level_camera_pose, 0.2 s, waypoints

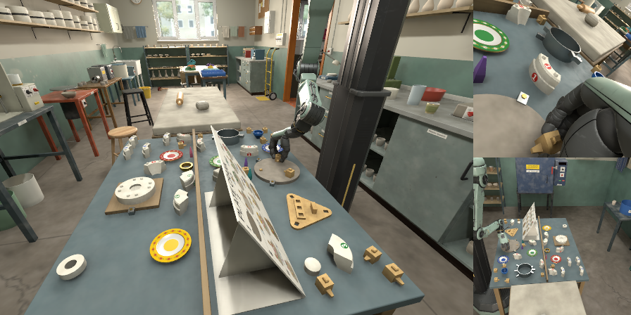R 189 465 849, -2 100 0, -51 -1 86, 23, tips 19 35 148, 31 77 149, 8 77 150, -13 52 67. Base. Camera 501, 0 48 88, 100 1 0
R547616462498600500449499586023t500500500i500500500m500500500r500500500 B500500500

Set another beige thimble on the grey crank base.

R547616462498600500449499586013t500503499i500498499m500498499
